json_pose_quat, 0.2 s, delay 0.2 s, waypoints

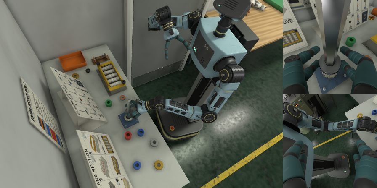R 292 21 1213, -26 73 -63, 91 -3 -41, 112, tips 19 -66 131, 19 66 131, -19 66 131, -19 -66 131. L 605 161 891, 82 -21 -54, -25 -97 0, 43, tips 19 30 131, 19 -30 131, -19 -30 131, -19 31 131. Base. Camera 719 673 1893, -19 -52 -83, -97 25 7
{"right": {"position": [0.292, 0.021, 1.213], "rotation": [0.404, -0.702, -0.569, -0.140], "gripper": 0.112, "thumb": [0.019, -0.066, 0.131], "index": [0.019, 0.066, 0.131], "middle": [-0.019, 0.066, 0.131], "ring": [-0.019, -0.066, 0.131]}, "left": {"position": [0.605, 0.161, 0.891], "rotation": [0.062, 0.870, -0.108, 0.476], "gripper": 0.043, "thumb": [0.019, 0.030, 0.131], "index": [0.019, -0.030, 0.131], "middle": [-0.019, -0.030, 0.131], "ring": [-0.019, 0.031, 0.131]}, "base": [0.000, 0.000, 0.000]}

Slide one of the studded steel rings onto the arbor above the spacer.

{"left": {"position": [0.605, 0.162, 0.857], "rotation": [0.061, 0.870, -0.108, 0.476], "gripper": 0.042, "thumb": [0.019, 0.029, 0.131], "index": [0.019, -0.029, 0.131], "middle": [-0.019, 0.000, 0.120], "ring": [-0.019, -0.002, 0.119]}}
